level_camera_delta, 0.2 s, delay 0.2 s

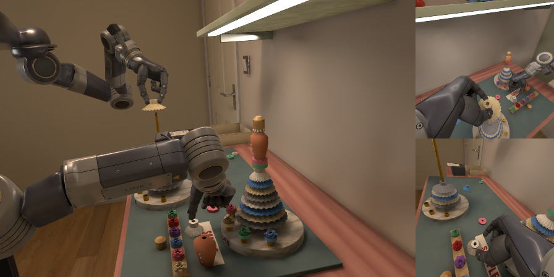R -43 331 594, -36 91 22, 52 0 85, 20, tips 15 22 124, 15 71 125, 6 43 74, -10 40 66, -22 39 59. L -155 102 805, 1 87 -50, -100 0 -2, 9, tips 15 -29 124, 16 -61 126, 6 -45 64, -10 -42 57, -22 -41 52. Base. Camera 1245, -2 27 96, 100 7 0

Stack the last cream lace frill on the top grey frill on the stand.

R500500500500500500499t500499500i500500500m500500500r500501500l501500500 L501507501502500499491t500495499i501505499m500500501r500501502l500501502
